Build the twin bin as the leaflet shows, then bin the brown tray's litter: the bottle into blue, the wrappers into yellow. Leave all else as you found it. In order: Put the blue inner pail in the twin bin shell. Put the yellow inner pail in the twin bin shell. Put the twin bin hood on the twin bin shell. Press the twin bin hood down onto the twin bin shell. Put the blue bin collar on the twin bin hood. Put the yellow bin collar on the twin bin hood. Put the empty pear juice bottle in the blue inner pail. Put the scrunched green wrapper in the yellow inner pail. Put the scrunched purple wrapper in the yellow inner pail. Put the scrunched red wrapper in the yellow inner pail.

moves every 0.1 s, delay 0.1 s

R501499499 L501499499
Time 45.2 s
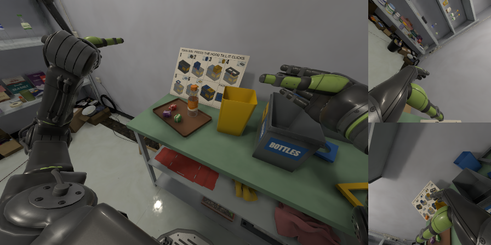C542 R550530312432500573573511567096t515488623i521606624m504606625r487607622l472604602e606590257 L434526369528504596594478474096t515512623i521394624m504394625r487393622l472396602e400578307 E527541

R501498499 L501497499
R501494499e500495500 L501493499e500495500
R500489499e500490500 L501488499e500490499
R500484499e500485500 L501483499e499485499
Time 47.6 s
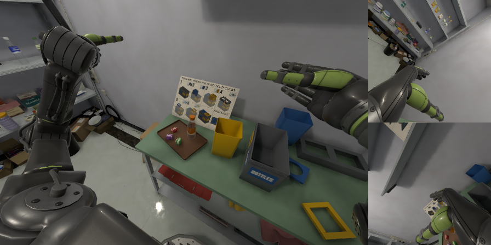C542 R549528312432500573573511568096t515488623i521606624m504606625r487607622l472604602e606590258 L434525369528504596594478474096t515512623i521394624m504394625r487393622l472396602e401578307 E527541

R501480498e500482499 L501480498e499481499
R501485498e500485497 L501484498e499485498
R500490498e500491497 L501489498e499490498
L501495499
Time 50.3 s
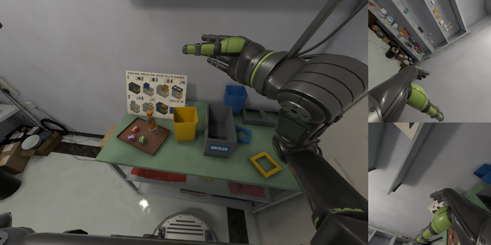C548 R509527325408500539539511592096t515488623i521606624m504606625r487607622l472604602e584588299 L381523328486503599596478515096t515512623i521394624m504394625r487393622l472396602e376576260 E503547

B514497516
hold
hold
hold
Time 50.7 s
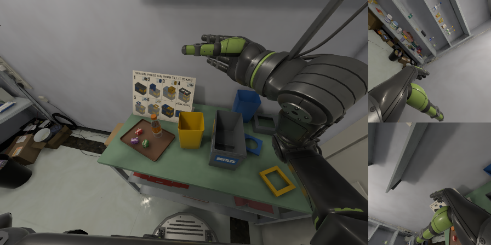C548 R509528323408500539538512592096t515488623i521606624m504606625r487607622l472604602e583587295 L381524327486504599596478515096t515512623i521394624m504394625r487393622l472396602e375576254 E503547

hold
hold
hold
hold
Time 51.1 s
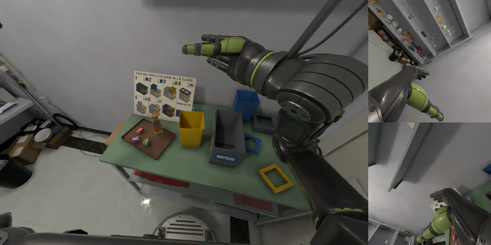C548 R509527324408500539539511592096t515488623i521606624m504606625r487607622l472604602e584588298 L381523328486504599596478515096t515512623i521394624m504394625r487393622l472396602e376576258 E503547

hold
hold
R517498506502500495500t500504501i500496501m500495500r500495500l500497502
R535498517504500489500t500512501i500488501m500488500r500488500l500491505
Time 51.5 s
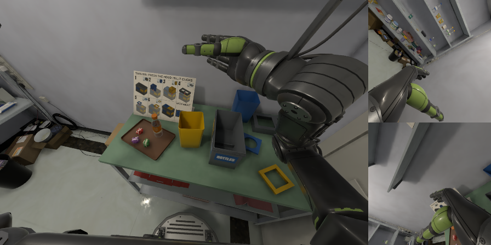C548 R509527324408500539539511592096t515488623i521606624m504606625r487607622l472604602e584588297 L381523328486504599596478515096t515512623i521394624m504394625r487393622l472396602e376576258 E503547

R547498523505499485500t500511501i500486501m500488500r500488500
R550497524505499484500t500513500i500489500m500488500r500488500l501491504
R550496524506499484500t500512500i500489500m500488500r500488500l501490503
R549497524506499484500t500512500i500489500m500488500r500488500l501490502
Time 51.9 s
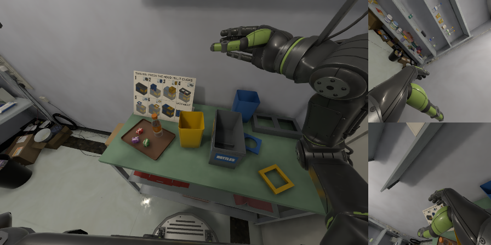C548 R526527333409515538538497592076t515501624i521591626m504593625r488593622l472595607e600586289 L381523328486504599596478515096t515512623i521394624m504394625r487393622l472396602e375576257 E503547

R548502525506500484500t500513500i500489500m500488500r500488500l500487501
R546509526506500484500t500504500i500499500m500499500r500495500l500495500
R543518527505500486500t501517498i500493499m500496499r500495500l500495500
R539526527504500488500t500502500i500496500m500496500r500497500l500497500
